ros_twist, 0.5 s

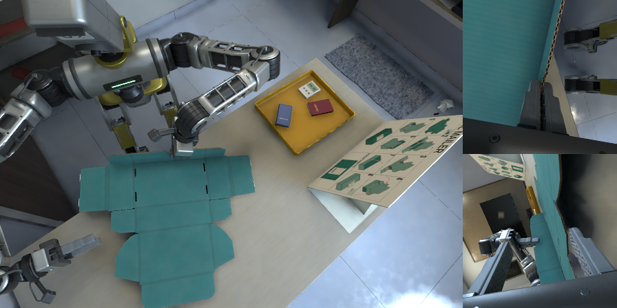R 536 -207 90, -9 98 -19, -5 -20 -98, 70. L 368 72 89, -6 -37 -93, -97 24 -4, 3. Base. Camera 715 84 854, -33 19 -92, 38 92 5

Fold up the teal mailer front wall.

right_twist: {linear: {x: 0.000, y: 0.000, z: 0.000}, angular: {x: 0.00, y: 0.00, z: 0.00}}
right_gripper: {position: 0.070}
left_twist: {linear: {x: 0.006, y: 0.018, z: 0.031}, angular: {x: -0.14, y: 0.03, z: -0.02}}
left_gripper: {position: 0.000}
cmd_vel: {linear: {x: 0.000, y: 0.000}, angular: {z: 0.000}}
